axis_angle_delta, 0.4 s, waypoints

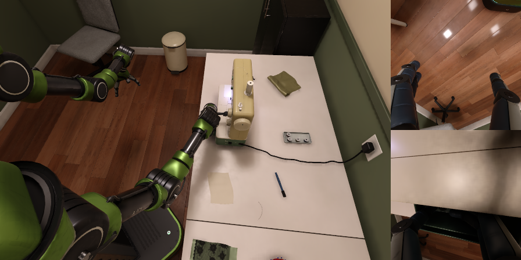R 664 62 779, 23 13 -97, -62 -74 -25, 20, tips 0 -43 145, 12 -5 136, -12 -6 136. L 442 593 755, 0 0 -100, -100 0 0, 126, tips 0 75 145, 12 -74 147, -12 -74 147. Camera 239 -391 1690, 30 44 -85, 78 -63 -4

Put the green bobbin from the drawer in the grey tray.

right position: 0.1 0.2 0.0; rotation: -0.80 0.58 -0.14 0.3; gripper: 1.1; thumb: 0.0 0.8 0.0; index: 0.0 0.0 0.0; middle: 0.0 0.0 0.0
left position: 0.0 0.0 0.0
